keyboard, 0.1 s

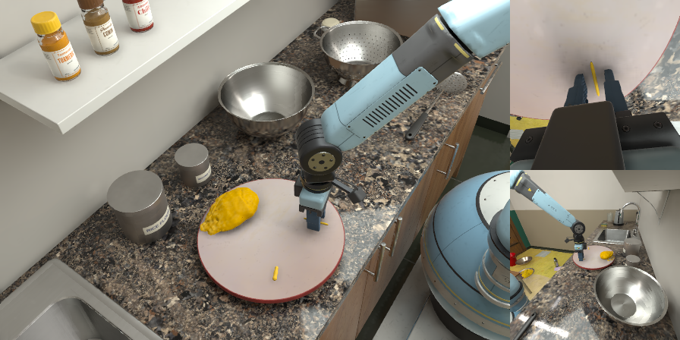R 74 839 635, 0 100 0, 38 0 93, 27. Camera 886, -5 73 69, 100 7 0

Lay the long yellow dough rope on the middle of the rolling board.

> x21
